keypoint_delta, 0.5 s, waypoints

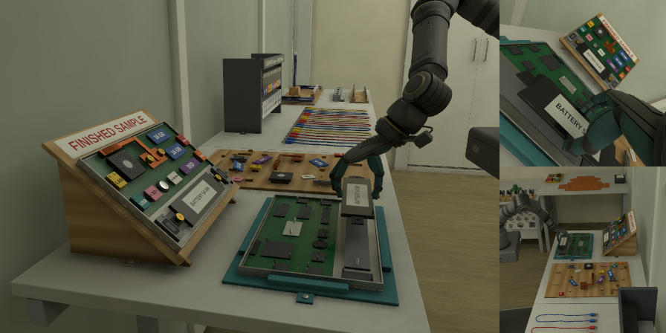R 204 287 747, 0 100 0, -97 0 23, 51, tips 13 8 104, 17 71 105, 3 72 105. Base. Camera 1124, 0 30 95, 100 1 0

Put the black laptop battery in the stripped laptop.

R488524440484500503514500497t501518498i500488499m500494499 B500500500
